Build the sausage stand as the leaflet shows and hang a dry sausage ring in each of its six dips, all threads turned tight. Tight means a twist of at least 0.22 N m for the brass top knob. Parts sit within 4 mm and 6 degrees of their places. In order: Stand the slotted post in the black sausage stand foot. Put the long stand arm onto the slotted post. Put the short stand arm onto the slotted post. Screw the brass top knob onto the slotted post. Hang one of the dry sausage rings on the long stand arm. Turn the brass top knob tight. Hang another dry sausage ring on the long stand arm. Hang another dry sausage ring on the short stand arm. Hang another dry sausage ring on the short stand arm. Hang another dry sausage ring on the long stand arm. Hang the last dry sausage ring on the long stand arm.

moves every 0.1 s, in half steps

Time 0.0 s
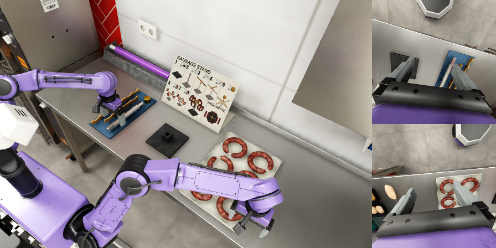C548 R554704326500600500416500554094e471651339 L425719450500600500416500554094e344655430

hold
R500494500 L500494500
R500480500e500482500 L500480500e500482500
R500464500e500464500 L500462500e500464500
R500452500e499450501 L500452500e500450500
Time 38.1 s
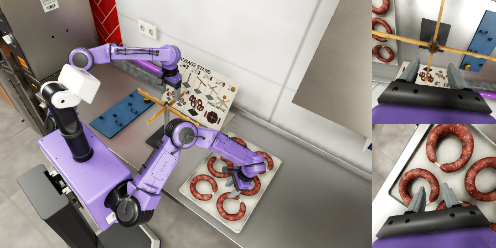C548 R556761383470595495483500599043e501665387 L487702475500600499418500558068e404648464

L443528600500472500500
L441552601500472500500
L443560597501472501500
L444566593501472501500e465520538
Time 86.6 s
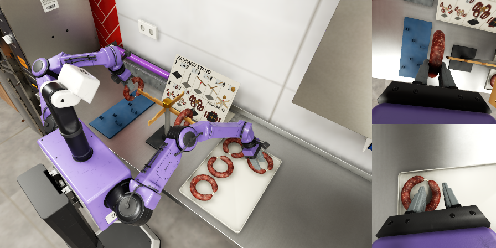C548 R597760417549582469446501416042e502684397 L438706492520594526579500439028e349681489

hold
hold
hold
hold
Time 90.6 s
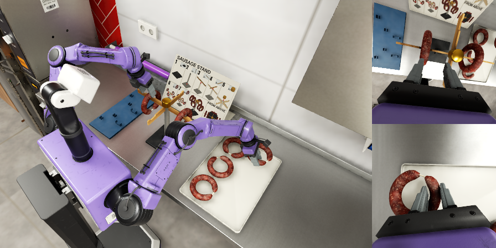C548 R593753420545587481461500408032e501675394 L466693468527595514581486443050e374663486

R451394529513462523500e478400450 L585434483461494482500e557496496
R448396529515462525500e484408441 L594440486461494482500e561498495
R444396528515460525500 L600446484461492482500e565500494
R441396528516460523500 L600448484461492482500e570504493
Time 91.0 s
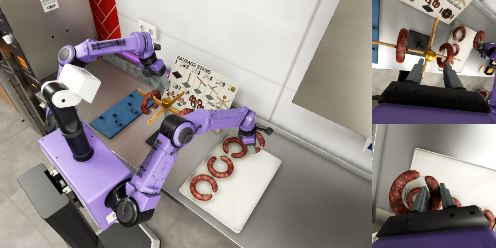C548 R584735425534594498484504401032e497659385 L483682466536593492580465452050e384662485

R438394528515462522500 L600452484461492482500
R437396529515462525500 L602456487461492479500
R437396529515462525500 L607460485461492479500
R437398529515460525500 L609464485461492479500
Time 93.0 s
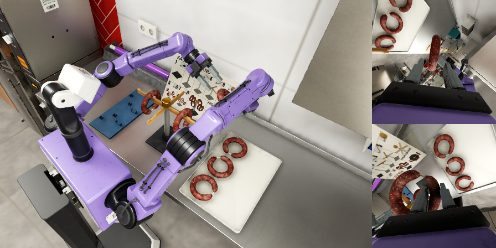C548 R556686433484594529542533415032e504647360 L536669454566553447564423503050e423673473

R499500499
hold
L500500497
hold
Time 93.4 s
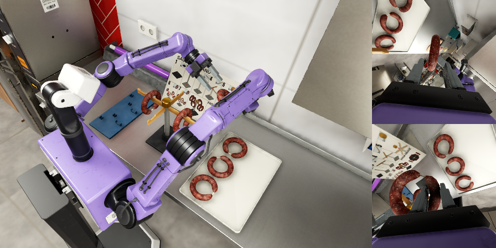C548 R556687433484594529542533415032e504647360 L536669454566553447564423503050e423673473

hold
L515514486499498501500
L528528474
R500498500 L538536465
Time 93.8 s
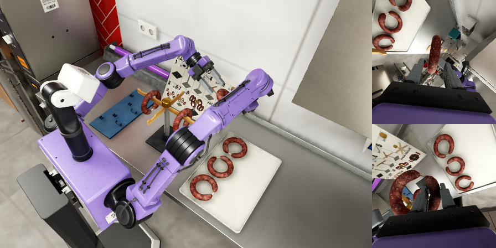C548 R555686433484594529542533415032e504647360 L539672452566553447565424504050e425673472

L535530470
L526522478
L515512486
Le510510496
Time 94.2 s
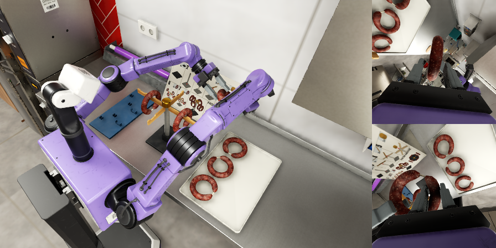C548 R556686433484594529542533415032e504647360 L544676448566553447565424504050e428675469

L500500500
L499500501
L500500500500500500460
L499500499500500500460
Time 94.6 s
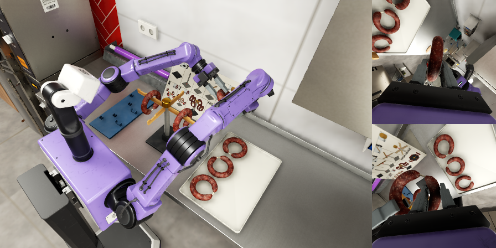C548 R556686433484594529542533415032e504647360 L544676448566553447565424504027e429676469

L499500499500500500464
hold
hold
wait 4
L497498500
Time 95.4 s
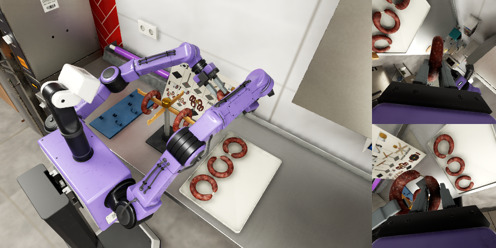C548 R556686433484594529542533415032e504647360 L544676448566553447565424504028e429676469

L496498501
hold
hold
hold
R501500499500500500513
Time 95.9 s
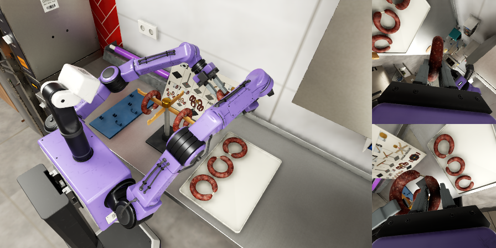C548 R556686433484594529542533415032e504647360 L543676448566553447565424504028e429676469

hold
hold
hold
hold
R499498499
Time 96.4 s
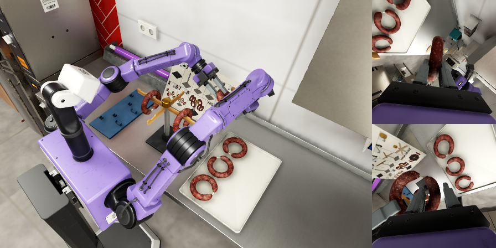C548 R556686433484594529542533415045e504647360 L543676448566554447565424503028e429676469

R499494499
R500486494
R502478493
R505460487
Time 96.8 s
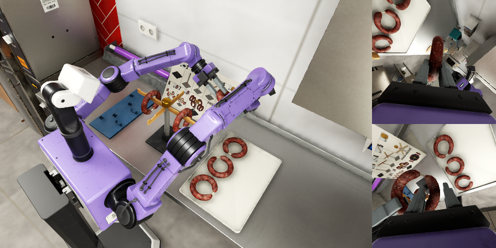C548 R556684432484594529542533415045e504647360 L543676448566554447565424503028e429676469

R510452485 L497496503499498501500
R526478487497502494500 L479492525495490510500
R541522492495504488500 L461490550489480518500
R545574502493506484500 L451498573486474524500
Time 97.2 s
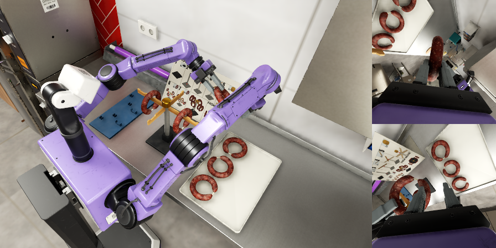C548 R562682430488595527542530414045e506649361 L539675453566556450569429511028e426675471

R539602513494506481497 L449510583485472528500
R535618517494506481497 L453522588485472528500
R533622518494506481500e489504527 L457530583485472531500
R533624515494506481500 L460536581485472528500
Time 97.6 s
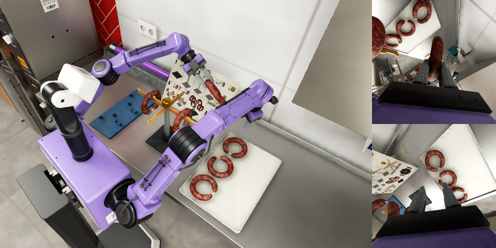C548 R568703433499597524541522412042e505650364 L531679468564563456577444530028e419673476

R532626517492506480500 L462538579485472528500
R529626517492506480500 L460542581485472528500
R526626516492506480500 L460544581486472529500
R526624516494506481500 L460546578486472529500
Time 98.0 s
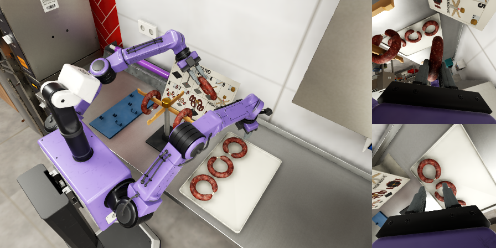C548 R573725436511598519540513409042e505653371 L524687482559571461579461548028e416674480

R525624515494508481500 L462548574486470529500
R525626515494506481500e498546557 L459550571485470528500
R521626513495506480500 L458552569485470528500
R517626512495506480500 L452554566485472528500
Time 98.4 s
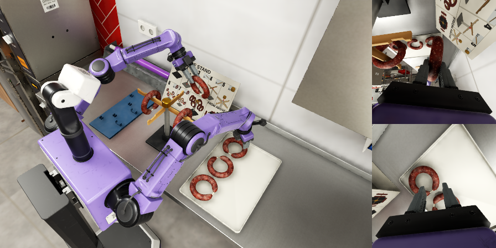C548 R577747439522597514538505407042e506661380 L517696495553577464573480565028e414675482

R514618509494506481500 L446554559486472529500e482518519
R510582505 L438550533486472529500
R504540502499502493500 L435542506486474526500
L449524493491482517500
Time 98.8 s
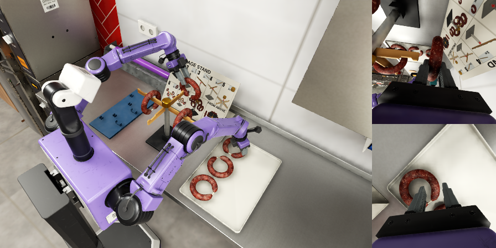C548 R579761440528595511535500406042e506669386 L507706501545582466562498578028e407677486

R497500497 L471508492494492508500
L492498494
hold
hold
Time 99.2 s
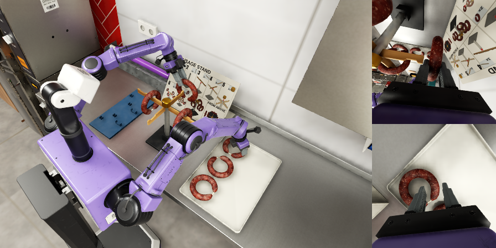C548 R579761440529595511535500406042e506669386 L504706500544583465561501579028e404677487

R500500500
hold
R496496498 L496496498
R494496500 L497496500
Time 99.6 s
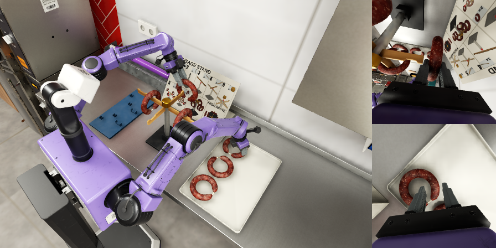C548 R579761440529595511535500406042e506669386 L504706500544583465561501579028e404677487

hold
hold
hold
hold
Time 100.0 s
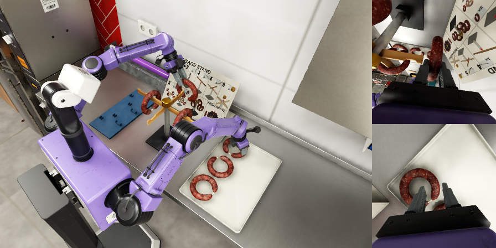C548 R578760440529595511535500406042e505668386 L504706500544583465561501579028e404677487

R501524499 L484498477
R501548499 L466502455
R501562499 L453502437501500499500
R500550500 L451506439
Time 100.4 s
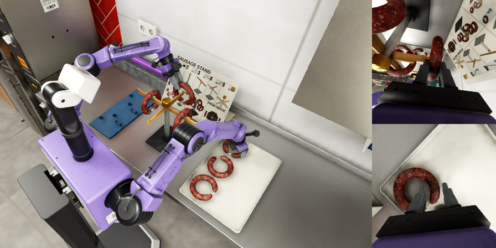C548 R579768440529595511535500406042e507672388 L499707493545583466561499579028e396675489

R499536499 L462510451
R500526497 L474518467
R501516499 L488520484
R501510499499500499460 L495520494
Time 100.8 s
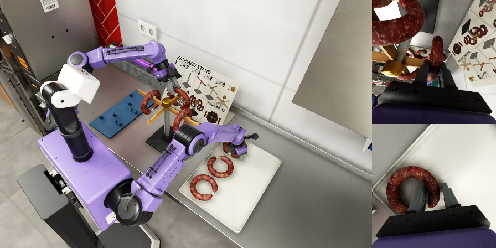C548 R579773440529595511535500406038e508675388 L495709487545583466561500579028e388674491

R500502500499500499460
R499500499500500500490 L499508499500500500513
R497500500500500500490
R500500500500500500490
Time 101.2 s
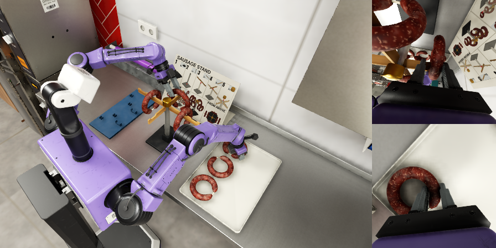C548 R579773440529595511535500406032e508676389 L495711487544583466561500579041e388675491

hold
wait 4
L501502501
hold
L503502500
